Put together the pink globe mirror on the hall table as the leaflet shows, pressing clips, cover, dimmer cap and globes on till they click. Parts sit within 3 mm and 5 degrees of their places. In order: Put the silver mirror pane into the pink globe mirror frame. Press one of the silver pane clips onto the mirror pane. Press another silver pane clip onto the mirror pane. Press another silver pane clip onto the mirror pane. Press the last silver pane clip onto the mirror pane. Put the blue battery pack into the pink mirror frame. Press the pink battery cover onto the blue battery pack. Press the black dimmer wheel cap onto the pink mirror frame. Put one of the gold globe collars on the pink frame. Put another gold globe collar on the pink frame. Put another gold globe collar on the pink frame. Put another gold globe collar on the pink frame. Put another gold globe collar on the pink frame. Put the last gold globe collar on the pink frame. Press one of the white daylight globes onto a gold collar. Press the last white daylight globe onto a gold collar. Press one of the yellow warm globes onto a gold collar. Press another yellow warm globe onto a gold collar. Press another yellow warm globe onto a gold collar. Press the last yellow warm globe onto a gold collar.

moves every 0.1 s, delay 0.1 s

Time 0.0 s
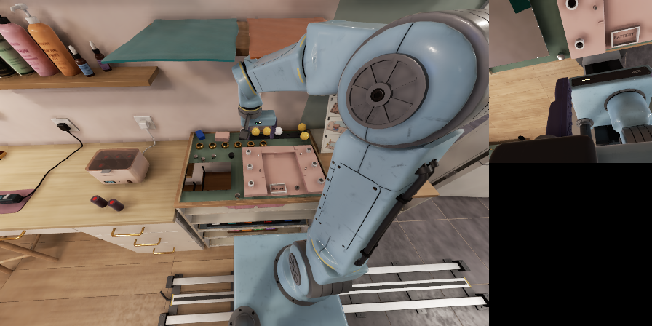C551 R504598357500600500600500504072e538517289

hold
R500503500
R500509500e500509500
R500517500e500518500
R500523500e500522500
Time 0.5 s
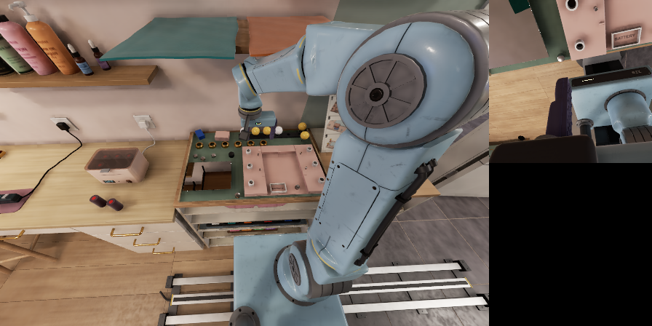C551 R504598357500600500600500504072e538516289

R500526500e500522502
R500524500e500521501
R500520500e500520500
R500516500e500520498
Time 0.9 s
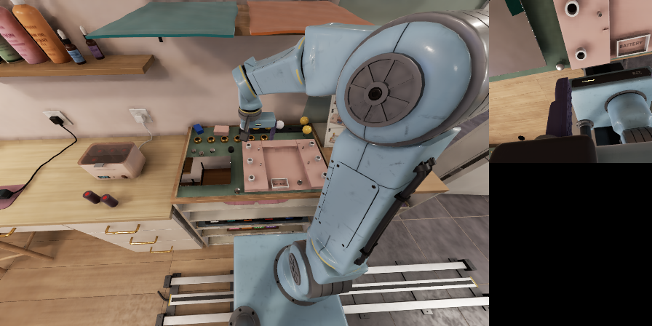C551 R504600357500600500600500504072e538516289

R500510500e500516497
hold
hold
hold
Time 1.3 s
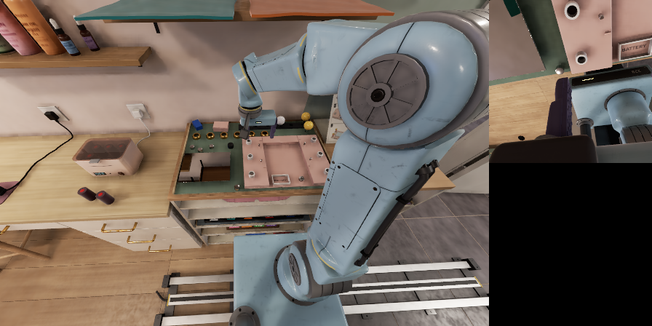C551 R504598357500600500600500504072e538517289

hold
hold
B500497500
B500488500
B500476500
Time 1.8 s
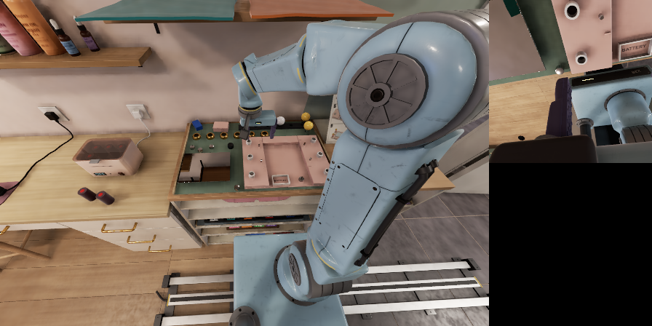C551 R504598357500600500600500504072e538517289

B500464500
B500454500
B500447500
B500441500
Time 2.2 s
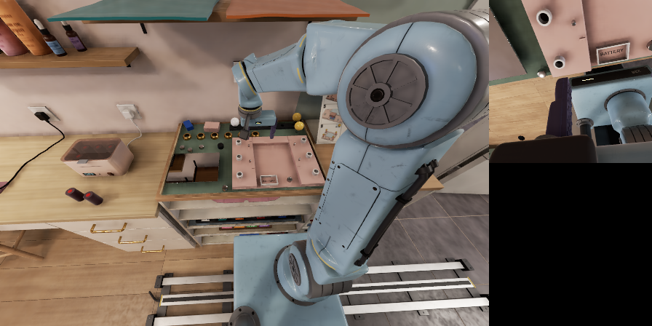C551 R504598357500600500600500504072e538517289

B500439500
B500438501
B500440501
B500445500
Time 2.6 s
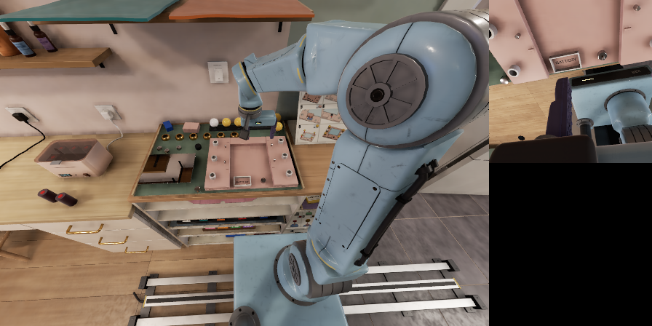C551 R504598357500600500600500504072e538517289

B500451500
B500458500
B500469500
B500480500
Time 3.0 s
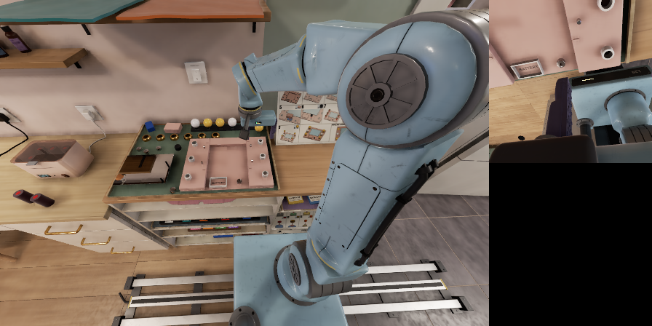C551 R504598357500600500600500504072e537517289

B500491500
hold
hold
hold
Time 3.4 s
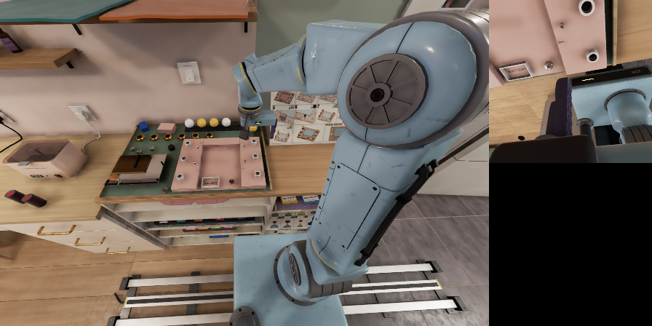C551 R504598357500600500600500504072e538517289

hold
R487499497503495497500
R472498494506490494500
R457498491510484491500
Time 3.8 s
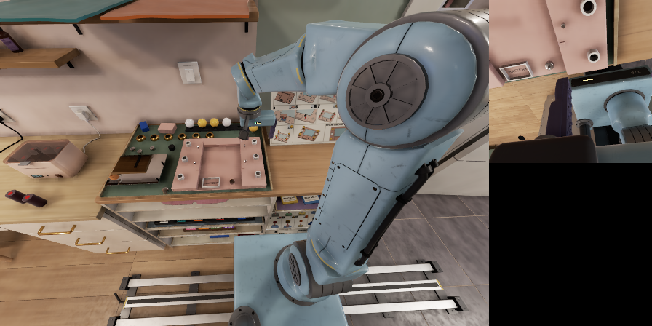C551 R502598357501600502600498507072e537517288

R449499490513480489500
R444500488514479487500
R443499488514478487500
R442498489514477487500
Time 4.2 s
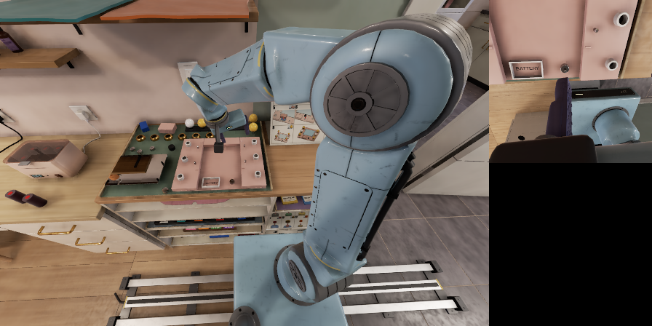C551 R481597352515597521592479532072e529518290

R443498489515477487500
R441499489515477487500
R441499489515477487460
R440500489514477487460
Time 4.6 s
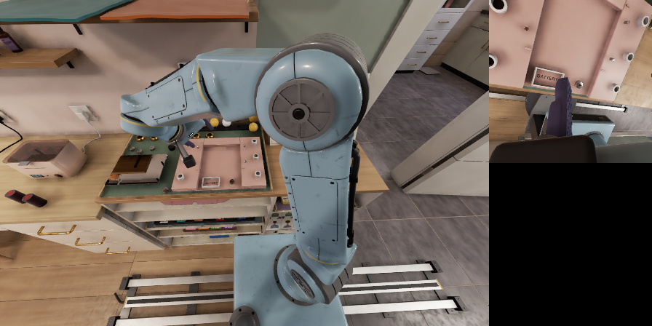C551 R455596348521585548570452554072e515523294

R441502488514478488460
R441506488514478488461
R441509489513479488500
R443514489512481489500
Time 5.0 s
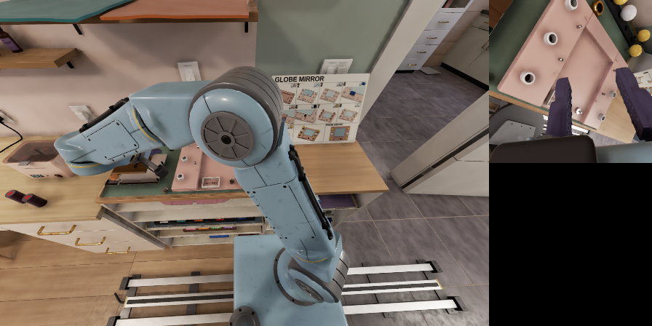C551 R429597342516568571537429560034e495531294

R445519489511482490500
R446524489510484491500
R453527491508487493500
R465525494506491495500e472528498
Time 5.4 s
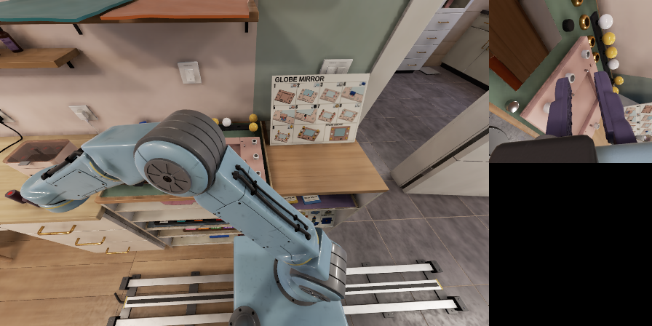C551 R404605337504554584509416553022e476544290

R477520497504494497500
R489511500
hold
hold
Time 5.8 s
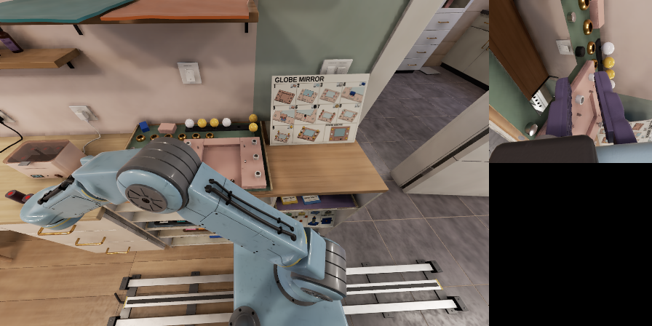C551 R392614334499548588499412548022e467554288

hold
R500513496505499500500
R500527492510499500500
R500537489513498500500
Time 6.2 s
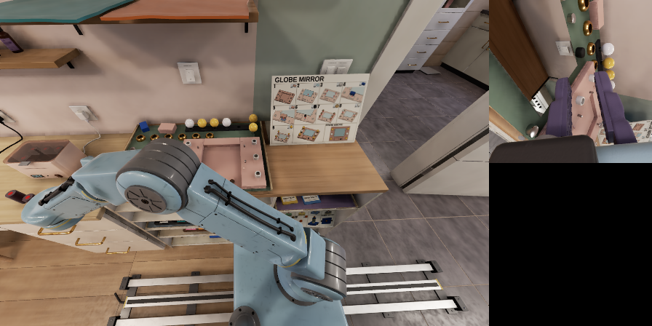C551 R392615334498545589499411545022e466555288

R501537490514498501500
R501538495514498501500
R500535504513499500500
R500524515508500500500
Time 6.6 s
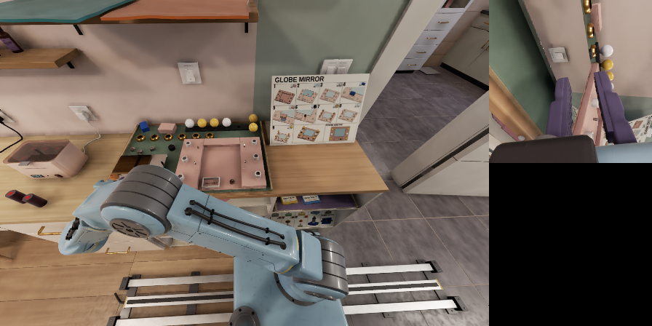C551 R392631330495527596499404527022e458565281

R499510520502500500478
R500501515
R500499505
R499498499
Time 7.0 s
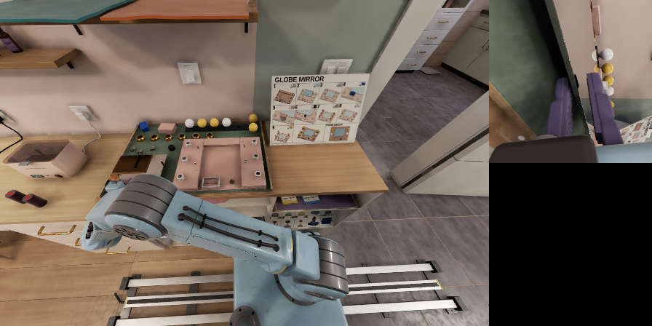C551 R392637337495520598499402520011e454571283

hold
hold
R500491499
R501480499e509486503
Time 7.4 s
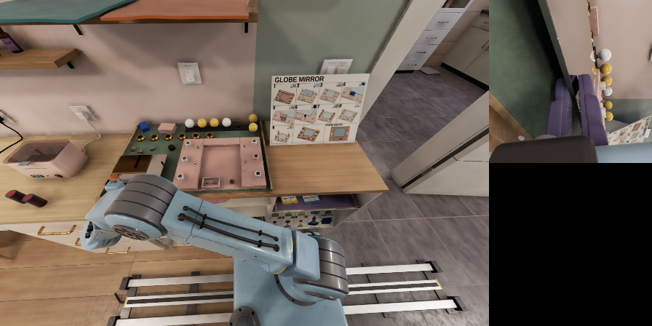C551 R392637337495519598499402519008e454571283

R510471501
R522467504500500501500
R534468507
R541474509
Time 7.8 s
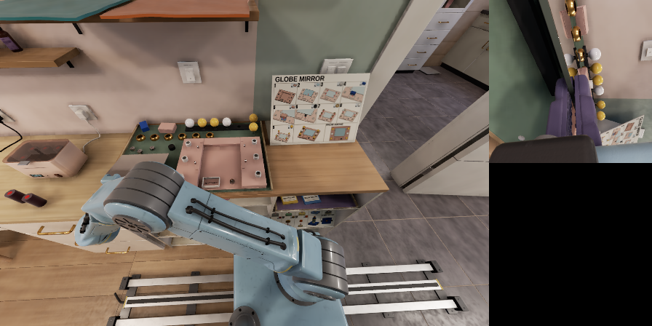C551 R397625338494519598498402519004e461561284

R545481510501501500500
R548486511502501500500
R549490512
R547492511502500500500
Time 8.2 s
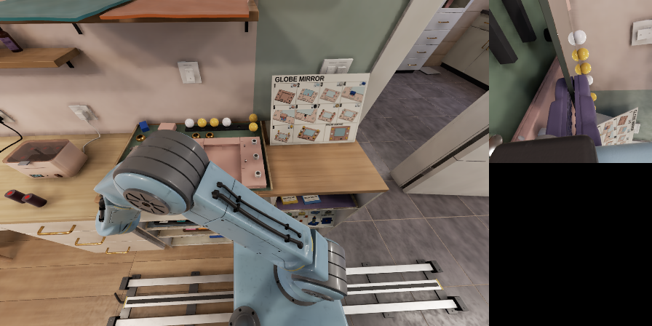C551 R416617342495519598499402519004e473546285

R549493511
R549493511502501500500
R548494512502501500500
R548495511
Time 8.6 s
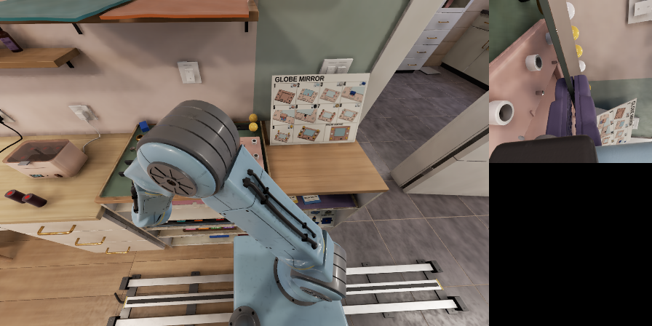C551 R438614347495518598499402518004e485536287

R549494511502501500500
R548494511
R546495511
R544495511
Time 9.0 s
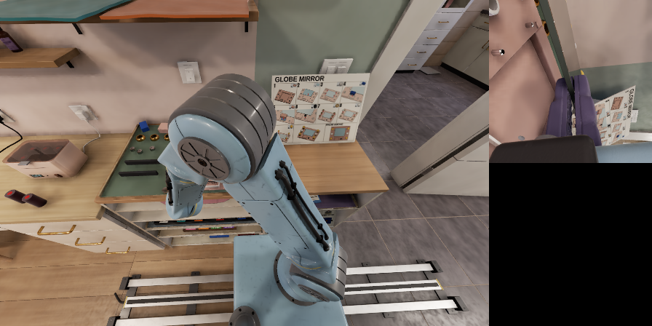C551 R459612352495517598499401517004e495530288

R537496509502500500500
R525497505
R513498502
R505499501501501500500
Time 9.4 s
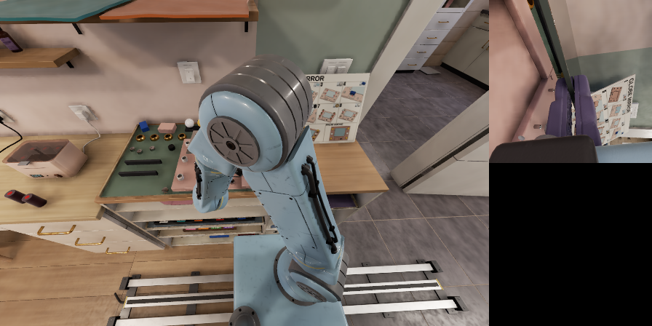C551 R475610355495516599499401516004e503526289

hold
hold
hold
hold
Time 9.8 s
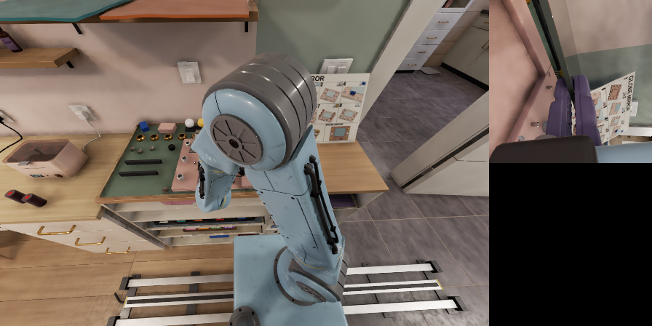C551 R476610355496516599499401516004e503526290

R499499500
hold
hold
R500499500502500500500
hold
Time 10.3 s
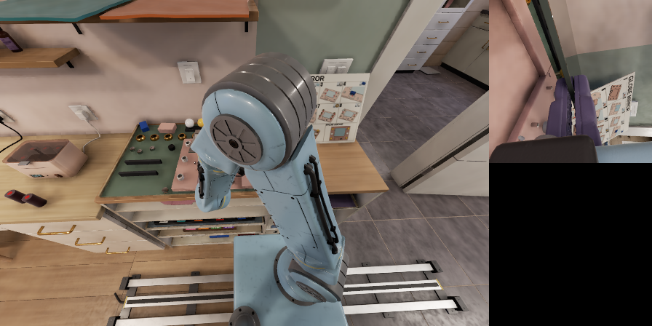C551 R476610355496516599499401516004e503526290

R500500500501500500500
R500506499
R500517498500500500500
R499527498
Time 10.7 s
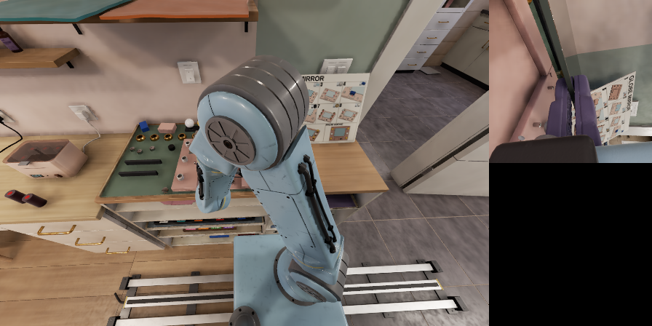C551 R476612355496515599499401515004e502527290

R500531498500500499500
R500530499
R500526499
R500518499
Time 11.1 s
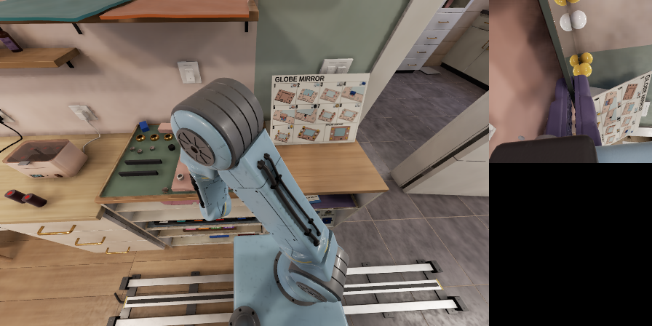C551 R476625355496516599498401516004e491535296

R500508500
R499503502
R499500504
R499500504
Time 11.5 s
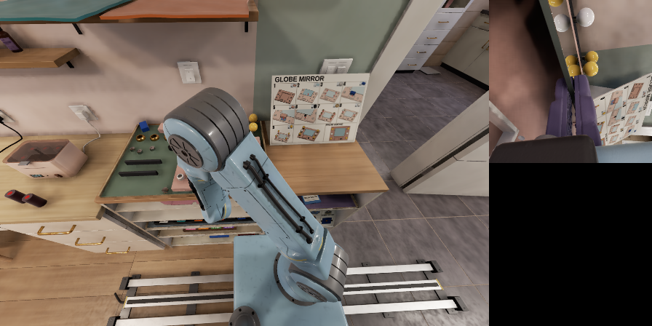C551 R476629355497516599498401516004e486540299

R499500505
hold
hold
R499500503
